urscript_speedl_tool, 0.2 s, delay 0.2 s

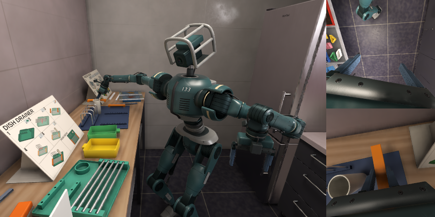R -559 499 1505, -50 86 -8, -15 0 99, 30. L 335 432 565, 0 100 0, 97 0 -24, 110. Base. Camera 604, 1 35 93, 100 -3 0

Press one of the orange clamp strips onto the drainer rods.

speedl(in_tool([0.030, -0.170, -0.117, -0.02, 0.00, 0.03]), a=5) # right
rq_move(255) # right
speedl(in_tool([0.000, 0.000, 0.000, 0.00, 0.00, 0.00]), a=5) # left
rq_move(0) # left
set_base([0.000, 0.000, 0.00])
